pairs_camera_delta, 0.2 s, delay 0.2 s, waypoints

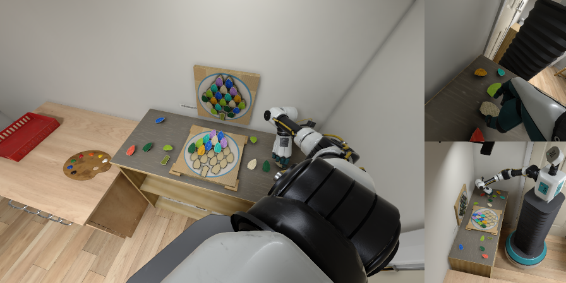R 342 92 815, 18 64 75, -26 76 -59, 26, tips 15 18 124, 15 76 125, 6 43 74, -10 40 66, -21 39 60. Base. Head -40 52. Camera 746, 0 -61 -79

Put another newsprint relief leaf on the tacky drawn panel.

position x=-1 y=+1 z=+2 rotation rx=+0.2 ry=+0.0 rz=-0.2 grip=+1 thumb thumb_x=+0 thumb_y=+0 thumb_z=+0 index index_x=+0 index_y=+1 index_z=+0 middle middle_x=+0 middle_y=+0 middle_z=+0 ring ring_x=+0 ring_y=+0 ring_z=+0 little little_x=+0 little_y=+0 little_z=+0 | base forward=+0 left=+0 turn_left=+0.0 | head pan=+0.8 tilt=-0.6
